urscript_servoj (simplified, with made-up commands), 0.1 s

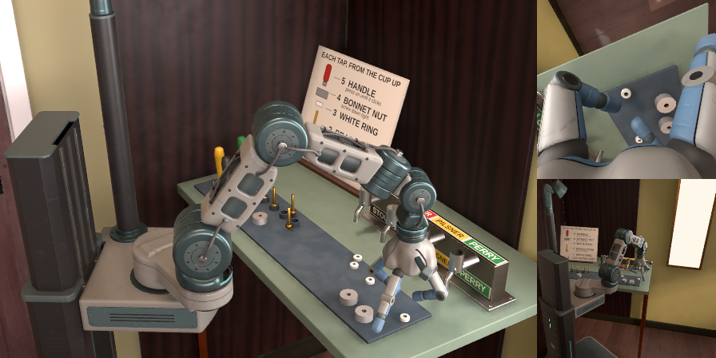R joints 50 -58 27 97 0 56 -139, 569 -70 54, 0 0 -100, -84 54 0, 28, tips 0 -23 127, 124 0 138, 0 24 127, -124 0 138. Torso joints 560. Base. Camera 382 -1356 1011, -6 88 -46, 100 6 -2
servoj([0.8786, -1.0195, 0.4719, 1.7008, -0.0042, 0.9689, -2.4239])
rq_move(211)
set_thumb([0.000, -0.023, 0.127])
set_index([0.124, 0.000, 0.138])
set_middle([0.000, 0.024, 0.127])
set_ring([-0.124, 0.000, 0.138])
set_torso([0.560])
set_base([0.000, 0.000, 0.0000])

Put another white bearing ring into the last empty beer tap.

servoj([0.8817, -1.0215, 0.4986, 1.7171, -0.0005, 0.9237, -2.4276])
set_middle([0.000, 0.023, 0.127])
set_base([0.000, 0.000, 0.0001])
